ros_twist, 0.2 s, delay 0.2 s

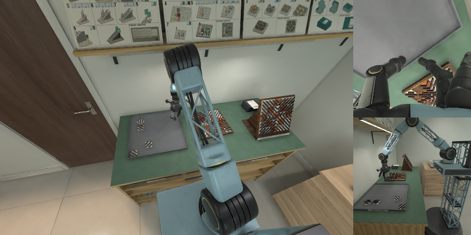R 770 -6 97, 0 -1 -100, 69 -72 0, 30, tips 0 -28 176, 30 125 157, 0 26 178, -30 125 157. Base. Head -14 47. Camera 17 184 920, 66 -17 -73, -24 -97 0

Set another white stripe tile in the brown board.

twist: {linear: {x: 0.016, y: 0.224, z: 0.001}, angular: {x: 0.00, y: 0.00, z: -0.02}}
gripper: {position: 0.031}
thumb: {thumb_x: 0.000, thumb_y: 0.000, thumb_z: 0.000}
index: {index_x: 0.000, index_y: 0.000, index_z: 0.000}
middle: {middle_x: 0.000, middle_y: 0.000, middle_z: 0.000}
ring: {ring_x: 0.000, ring_y: 0.000, ring_z: 0.000}
cmd_vel: {linear: {x: 0.000, y: 0.000}, angular: {z: 0.00}}
head: {pan: 0.00, tilt: 0.00}
